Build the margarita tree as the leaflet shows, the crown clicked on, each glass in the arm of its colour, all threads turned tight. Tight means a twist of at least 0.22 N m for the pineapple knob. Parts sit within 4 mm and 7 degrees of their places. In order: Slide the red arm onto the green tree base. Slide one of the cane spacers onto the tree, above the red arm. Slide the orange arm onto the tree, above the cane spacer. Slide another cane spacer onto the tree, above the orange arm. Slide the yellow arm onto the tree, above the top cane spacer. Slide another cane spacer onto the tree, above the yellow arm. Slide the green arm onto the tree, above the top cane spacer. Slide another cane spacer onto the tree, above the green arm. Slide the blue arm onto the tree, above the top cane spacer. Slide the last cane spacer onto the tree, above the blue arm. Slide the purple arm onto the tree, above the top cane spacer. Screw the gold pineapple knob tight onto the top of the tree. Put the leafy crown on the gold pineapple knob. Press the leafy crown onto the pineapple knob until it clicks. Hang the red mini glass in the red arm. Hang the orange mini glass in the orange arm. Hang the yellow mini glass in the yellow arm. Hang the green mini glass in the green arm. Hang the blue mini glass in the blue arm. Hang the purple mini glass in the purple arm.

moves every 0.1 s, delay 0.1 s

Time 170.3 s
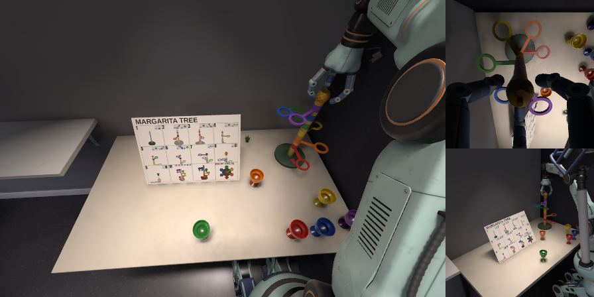C552 R583576368500600500457500410050t500467647i528516647m471517646e563524284

Rt500505500i495497500m504498500
Rt500505500i495497500m504498500
Rt500505500i495497500m504498500
Rt500505500i499500499m504498500
Rt500500499m504498500
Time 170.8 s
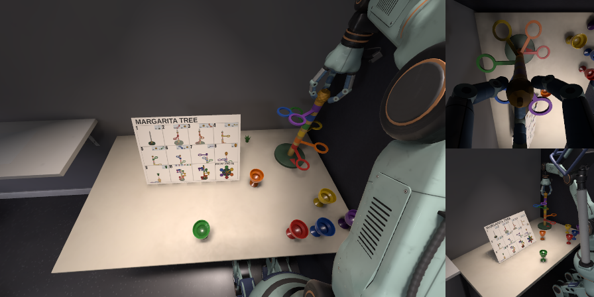C552 R583576368500600500457500410039t500473647i524514647m476514647e563524284

Rt500508497i489493496m508495497
Rt500521490i472484485m524486487
Rt500528486i465480477m531481479
Ri466481478m531482480
Ri467481478
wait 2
R499501500500512500500
R499502500500526500500
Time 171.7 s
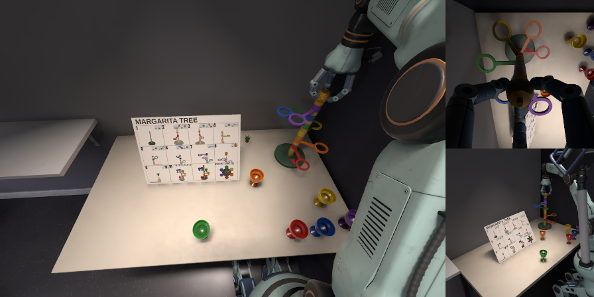C552 R583576368500600500451500413035t500475646i522512646m478513646e563524284

R500503500500538500500t500528485i465480476m532481478
R500504500499546500500t500531483i462478472m535479474
R499504500499551500500t500534480i458477467m539477470
R499503501500553500500t500535478i457476464m540476467
R499503501500555500500m539476468
